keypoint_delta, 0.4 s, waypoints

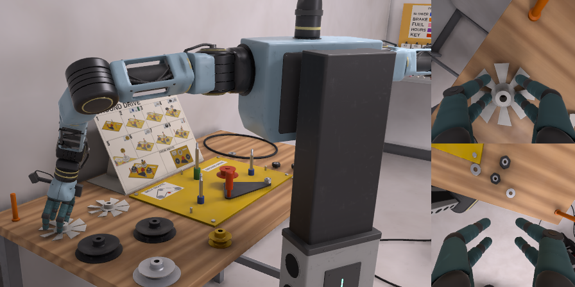R 448 442 1566, 0 100 0, 29 0 96, 39, tips 19 -28 131, 19 28 131, -19 28 131, -19 -28 131. L -419 583 1114, -26 97 -1, -2 0 100, 39, tips 19 27 131, 19 -27 131, -19 -27 131, -19 28 131. Base. Camera 608, 1 30 95, 100 -2 0

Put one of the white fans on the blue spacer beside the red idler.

R500500500i500500500m500500500r500499500 L500500500500500486499500515t500492500i500508500m500508500r500492500 B500500500
